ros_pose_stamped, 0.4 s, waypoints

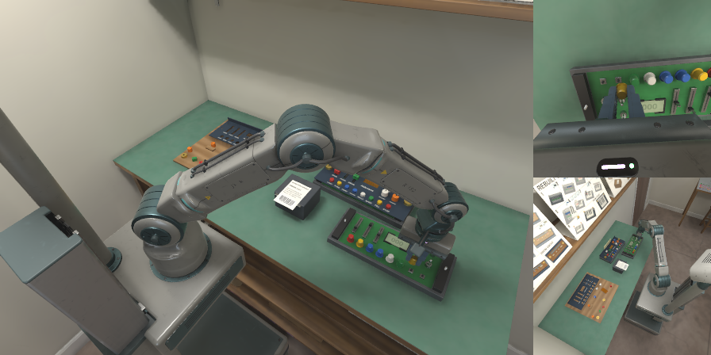R 413 -509 88, 0 1 -100, 0 100 1, 15. Base. Camera -137 -483 820, 56 46 -69, 59 -81 -6
pose: {position: {x: 0.4133, y: -0.5091, z: 0.0885}, orientation: {x: -0.002, y: -1.000, z: -0.006, w: 0.001}}
gripper: {position: 0.0148}
base: {forward: 0.0000, left: 0.0000, turn_left: 0.000}

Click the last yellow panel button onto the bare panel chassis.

pose: {position: {x: 0.4131, y: -0.5159, z: 0.0793}, orientation: {x: -0.003, y: -1.000, z: -0.002, w: 0.000}}
gripper: {position: 0.0005}
base: {forward: 0.0001, left: 0.0000, turn_left: 0.000}
